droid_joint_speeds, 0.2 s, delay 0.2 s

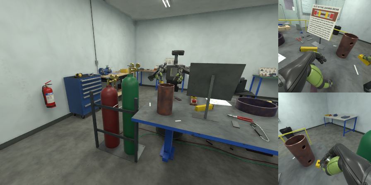R joints 67 30 -38 86 20 -85 99, 697 -248 1159, 62 36 -70, 52 -85 2, 1, tips 15 35 124, 16 57 125, 7 45 63, -10 43 56, -22 42 51. L joints 81 14 -70 100 32 -88 125, 573 -61 1138, 39 -59 -71, -83 -55 1, 63, tips 15 -8 124, 24 -85 126, 6 -86 125, -10 -40 66, -22 -39 60. Torso joints 459. Base. Camera 2015 -307 1402, -95 -14 -29, -14 99 1

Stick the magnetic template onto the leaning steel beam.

[0.00, 0.01, 0.00, 0.02, 0.00, -0.01, 0.00, 1.00, 0.000, 0.000, 0.000, 0.000, 0.000, 0.000, 0.000, 0.000, 0.000, 0.000, 0.000, 0.000, 0.000, 0.000, 0.000, 0.00, 0.00, 0.00, 0.02, 0.00, -0.02, 0.01, 0.35, 0.000, 0.000, 0.000, 0.000, 0.000, 0.000, 0.000, 0.000, 0.000, 0.000, 0.000, 0.000, 0.000, 0.000, 0.000, 0.000, -0.020, -0.030, 0.20]
